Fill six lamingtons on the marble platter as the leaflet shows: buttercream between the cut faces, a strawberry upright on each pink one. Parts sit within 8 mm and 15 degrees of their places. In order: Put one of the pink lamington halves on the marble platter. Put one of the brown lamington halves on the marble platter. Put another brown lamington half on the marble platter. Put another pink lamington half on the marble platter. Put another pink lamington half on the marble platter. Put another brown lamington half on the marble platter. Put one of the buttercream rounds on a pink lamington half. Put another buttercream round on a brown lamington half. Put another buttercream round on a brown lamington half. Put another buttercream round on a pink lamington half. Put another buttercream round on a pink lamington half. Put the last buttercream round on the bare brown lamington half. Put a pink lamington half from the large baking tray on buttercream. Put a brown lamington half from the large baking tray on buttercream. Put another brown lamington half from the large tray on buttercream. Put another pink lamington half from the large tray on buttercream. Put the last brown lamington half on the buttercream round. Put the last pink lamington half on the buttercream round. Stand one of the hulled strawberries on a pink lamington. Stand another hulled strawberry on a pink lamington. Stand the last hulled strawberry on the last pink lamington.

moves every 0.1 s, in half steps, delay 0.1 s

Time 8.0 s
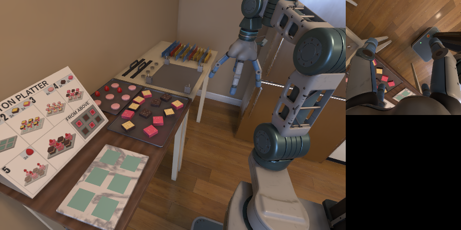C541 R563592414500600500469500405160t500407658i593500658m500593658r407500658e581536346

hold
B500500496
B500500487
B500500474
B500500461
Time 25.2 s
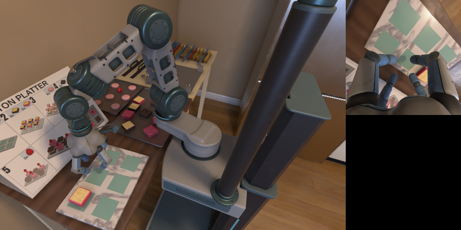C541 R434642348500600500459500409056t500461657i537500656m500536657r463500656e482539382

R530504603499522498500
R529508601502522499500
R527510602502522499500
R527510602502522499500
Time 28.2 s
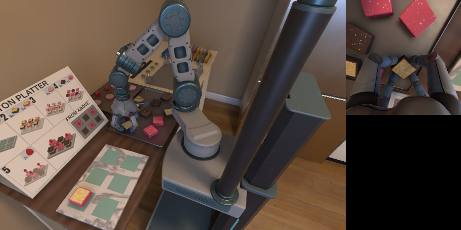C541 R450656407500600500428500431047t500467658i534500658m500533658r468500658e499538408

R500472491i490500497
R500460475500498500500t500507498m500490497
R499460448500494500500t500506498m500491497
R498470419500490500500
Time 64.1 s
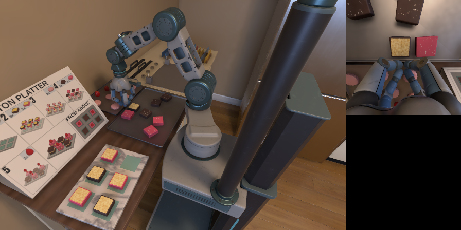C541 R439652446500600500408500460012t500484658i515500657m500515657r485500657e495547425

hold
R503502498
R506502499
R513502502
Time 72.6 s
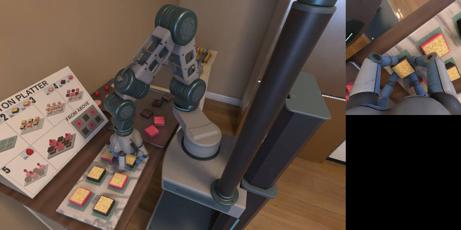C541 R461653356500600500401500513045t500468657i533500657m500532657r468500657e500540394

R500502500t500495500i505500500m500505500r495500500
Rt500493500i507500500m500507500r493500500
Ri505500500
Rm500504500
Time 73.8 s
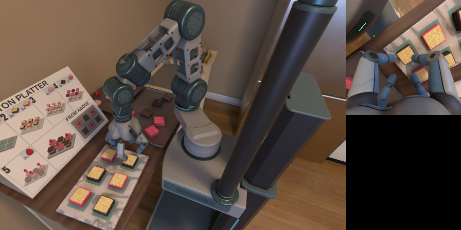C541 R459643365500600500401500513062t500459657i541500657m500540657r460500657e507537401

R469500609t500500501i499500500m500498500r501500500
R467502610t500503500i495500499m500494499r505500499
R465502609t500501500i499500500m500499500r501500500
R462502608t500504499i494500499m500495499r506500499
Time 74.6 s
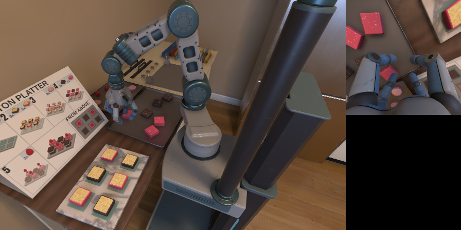C541 R445643411501600500401501512054t500462658i536500657m500536657r464500657e505539411

R450508603
R451508601501500502500
R445510599
R444510597
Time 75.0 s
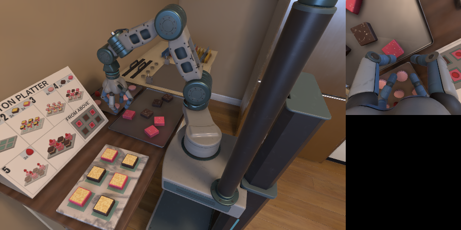C541 R435645433501600500401501512056t500462657i537500657m500537657r462500657e495544418

R443510598
R439512596
R441512588
R446512576
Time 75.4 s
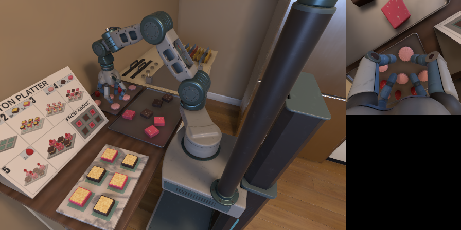C541 R423647454501600499401501512056t500462657i537500657m500537657r462500657e483553428

R459508557
R475506532
R487502514
hold
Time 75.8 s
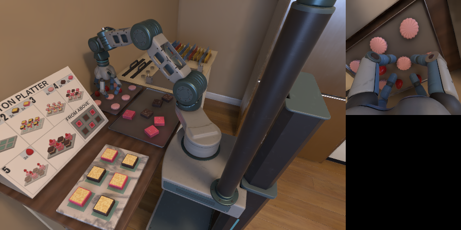C541 R414649467501600499401501512056t500462657i537500657m500537657r462500657e474560434

hold
hold
hold
R497514499
R497528499
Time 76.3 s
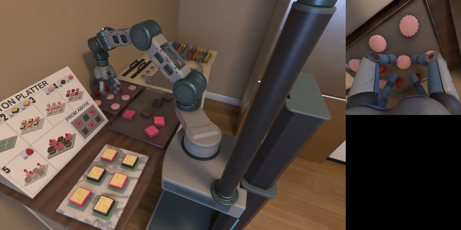C541 R414649467500600500401500512056t500462657i537500657m500537657r462500657e474561434

R497538499
R500536500t500504500i495500500m500495500r505500500
R500526500
Rt500504500i495500500m500495500
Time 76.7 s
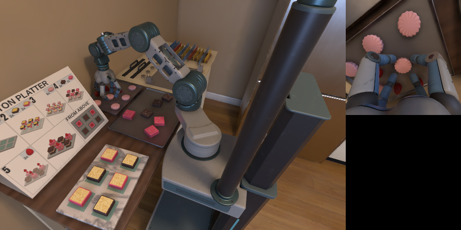C541 R413656467500600500401500512055t500463657i537500657m500537657r463500657e472563435

R502508499t500504500i495500500m500495500r505500500
Rt500504500m500495500
Rt500504500i495500500m500495500r504500500
R501508502t500499500i495500500m500501500r505500500
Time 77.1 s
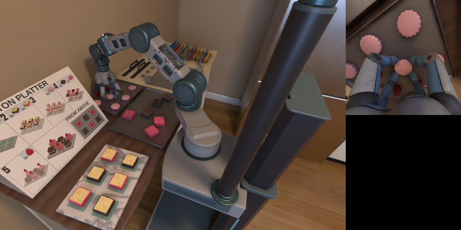C541 R413656467499600500401499512044t500468657i532500657m500531658r468500657e472563435

Rt500501500i497500499m500497499r503500499
Rt500504498i492500497m500492497r507500497
Rt500506498i491500496m500490496r509500496
R502502499
R502492499
R509474495500496500500
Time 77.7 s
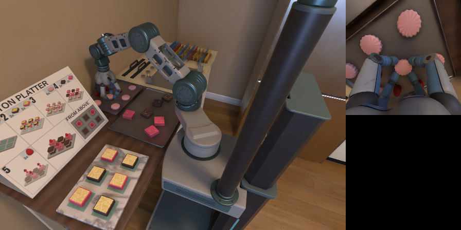C541 R413657467500600500401500512041t500469657i530500657m500530657r470500657e472563435

R525456488500494500500
R547454469500488500500e555462483
R564462446500478500500e570454473
R570472429500470500500
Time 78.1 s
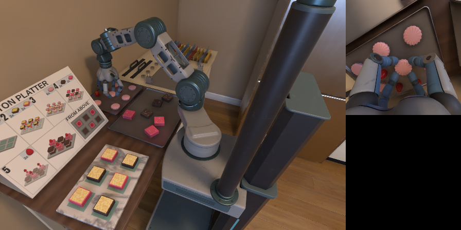C541 R420649462500600501400499505041t500470657i530500657m500529657r470500657e478558433

R564478414499466498500
R552484405499464498500
R542486399497464499500
R533488395497464499500
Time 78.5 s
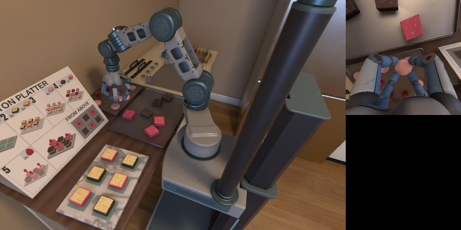C541 R433644444499600501402499481041t500470657i530500657m500529657r470500657e493548424

R525490392499466498500
R517492390499466498500
R512492390498468497500
R508494390499470498500
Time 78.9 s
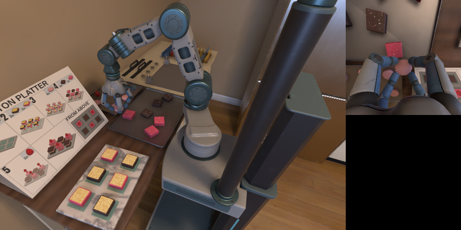C541 R438642422499600500410499457041t500470657i530500657m500529657r470500657e500542415

R503494391499472498500
R500496390499474498500
R498496389497476499500
R493496389497478499500
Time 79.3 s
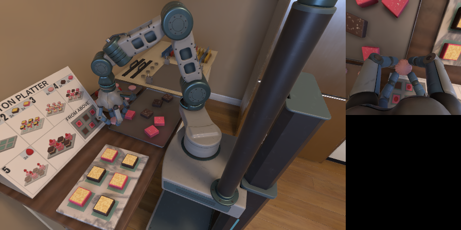C541 R439641399500600500420500440041t500470657i530500657m500529657r470500657e501540408

R492498390500478500500
R490500391500480500500
R490500391500482500500
R488498392497482499500e465516458
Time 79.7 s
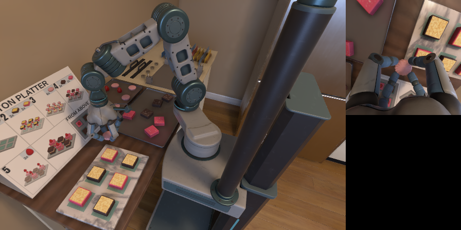C541 R437641375500600500430500429041t500470657i530500657m500529657r470500657e496540400

R485500391497484499500
R485502391498486501500
R482502389500486500500
R480502390500488500500
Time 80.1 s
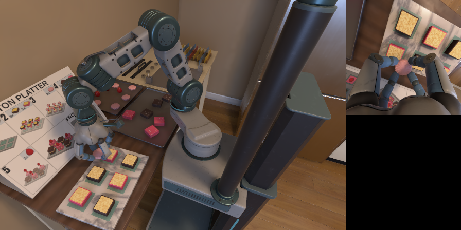C541 R434641352500600500439500421041t500470657i530500657m500529657r470500657e488543391

R480502394498488501500
R479504397498490501500
R480506399498492501500
R484504417498494501500
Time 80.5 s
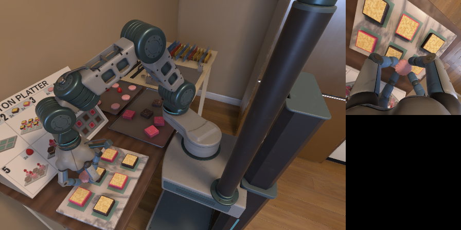C541 R430642330501600500445500416041t500470657i530500657m500529657r470500657e478547377

R490502449
R495500475498498501500
hold
R499500498
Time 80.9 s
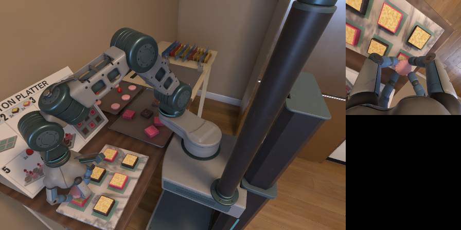C541 R428642320501600500447500415041t500470657i530500657m500529657r470500657e473550369

hold
hold
R496512500501500502500
R493522499
R496530500
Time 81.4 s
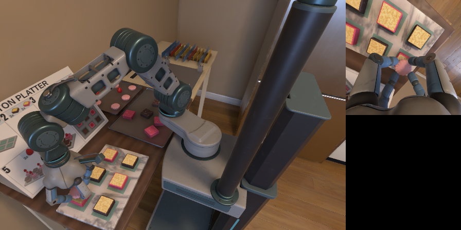C541 R428643320500600500447500415041t500470657i530500657m500529657r470500657e473550369

R498528501i495500498m500494498r506500498
R501520502t500501500i498500500m500498500r502500500
R500510500t500499500i501500500m500501500r499500500
Rt500497500i503500500m500503500r497500500
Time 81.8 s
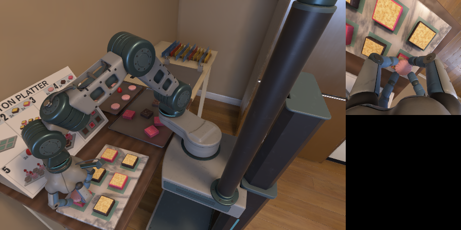C541 R427649320500600500447500415041t500469657i530500657m500530657r470500657e472552367

Rt500495500i505500500m500505500r495500500
Rt500493500i508500500m500508500r492500500
Ri506500500
hold
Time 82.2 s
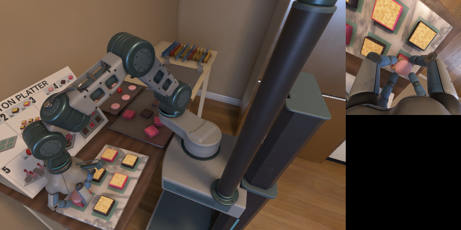C541 R427649320500600500447500415051t500464657i535500657m500535657r465500657e471552367

R500494500
R500482500
R505472513
R512466534502502499500
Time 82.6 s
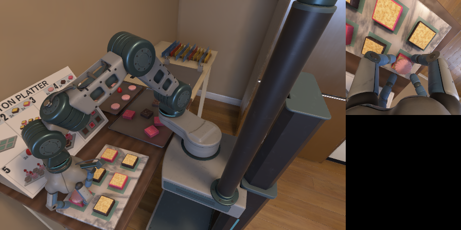C541 R427647320500600500447500415059t500461657i539500657m500539657r461500657e472551367

R522468561500504500500
R530478586500504500500
R535488604500506500500t500499500i501500500m500501500e553478571
R535492609502508499500e558480571
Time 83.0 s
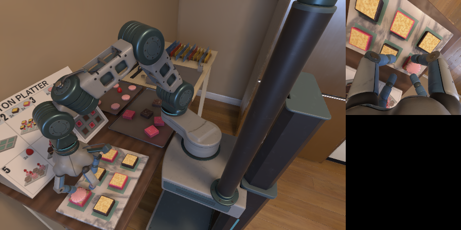C541 R431642331499600500446500416059t500461657i539500657m500539657r461500657e479546377

R535492609502508499500
R533494608501508497500
R531496609499510498500
R528498612500512500500
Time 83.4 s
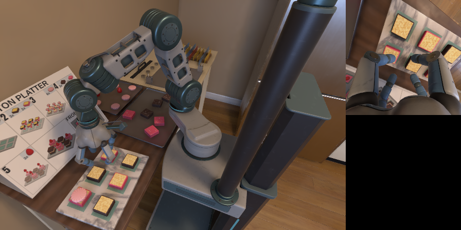C541 R438640354499600500441500419061t500460657i540500657m500540657r461500657e491542391

R526498612502512499500
R523498611502512499500
R519500613502514499500
R518500614502516499500
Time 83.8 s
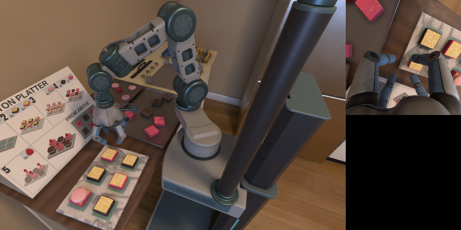C541 R443640378499600500434499425061t500460657i540500657m500540657r461500657e502539402

R512502612502518499500
R506504613502518499500
R500504615500520500500
R493506614500522500500
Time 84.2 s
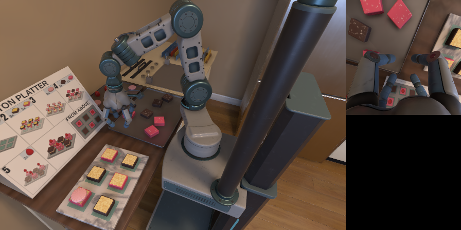C541 R446640402500600500425500433061t500460657i540500657m500540657r461500657e508538409

R484508612502522499500
R473512609502522499500e470522533
R459516603503522501500
R446520596501522502500
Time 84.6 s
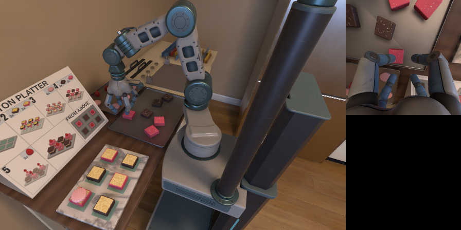C541 R443642425500600500416500446061t500460657i540500657m500540657r461500657e504541415

R436524579501520502500
R433526560503516501500
R446522539503510501500
R465516519
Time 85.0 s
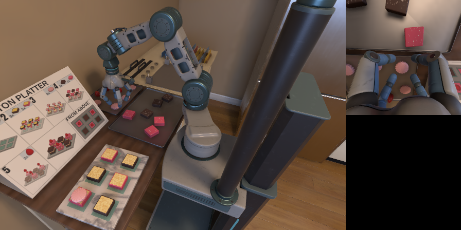C541 R431646443500600500409500458061t500460657i540500657m500540657r461500657e491548423

R482508505501502502500
R494502501
hold
hold
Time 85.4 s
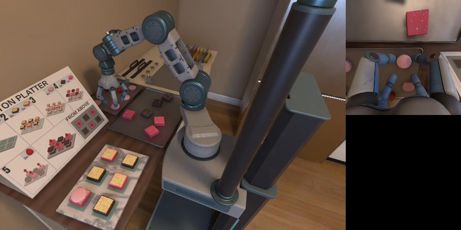C541 R426649446500600500408500461061t500460657i540500657m500540657r461500657e486550424

hold
hold
R499512498
R497526499
R497536499
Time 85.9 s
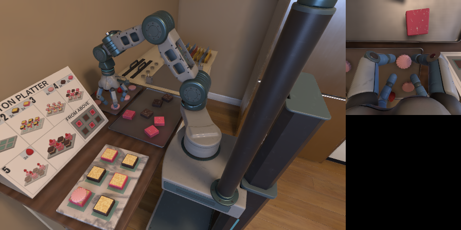C541 R426650446500600500408500461061t500460657i540500657m500540657r461500657e486550424

R500536500t500504500i496500500m500496500r504500500
R502524499
R502510499m500496500r504500500
R499502498t500504500i496500500m500496500r504500500
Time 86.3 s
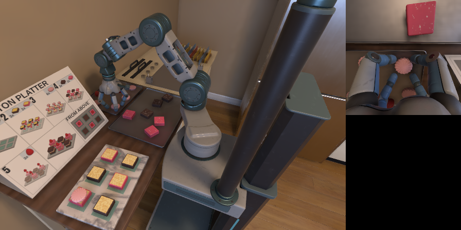C541 R426656446500600500408500460054t500463657i537500657m500537657r464500657e483553425

Ri496500500m500496500r504500500
Rt500504500m500496500r504500500
R500500500t500504500i496500500m500496500r504500500
Ri496500500m500496500r504500500
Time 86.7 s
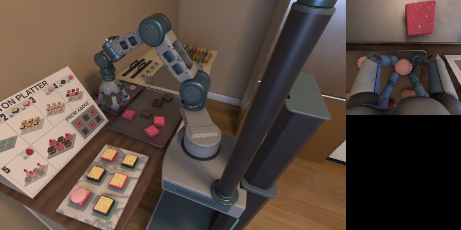C541 R426656445500600500408500460046t500468657i533500657m500533657r468500657e483553425

Rt500504500i496500500m500496500r504500500
Rt500501500i499500500m500499500r501500500
Rt500503499i494500498m500494498r506500498
Rt500505497i491500496m500491496r509500496
R500496500t500505498
R500484500i492500497m500492497r508500497
R509468495500498500500
